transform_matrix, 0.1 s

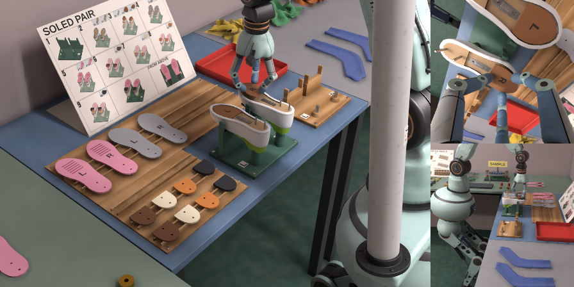R 393 -83 144, 0 0 -100, 100 1 0, 37, tips 0 -27 146, 23 13 146, -23 13 146. Base. Camera -300 861 849, 52 -60 -61, -75 -66 1
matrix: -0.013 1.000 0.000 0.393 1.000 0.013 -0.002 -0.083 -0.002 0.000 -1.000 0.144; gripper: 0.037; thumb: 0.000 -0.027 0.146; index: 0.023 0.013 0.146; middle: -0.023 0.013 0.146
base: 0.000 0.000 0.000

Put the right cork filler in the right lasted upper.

matrix: -0.004 1.000 -0.006 0.395 1.000 0.004 0.012 -0.085 0.012 -0.006 -1.000 0.136; gripper: 0.022; thumb: 0.000 -0.020 0.144; index: 0.013 0.008 0.142; middle: -0.013 0.008 0.142
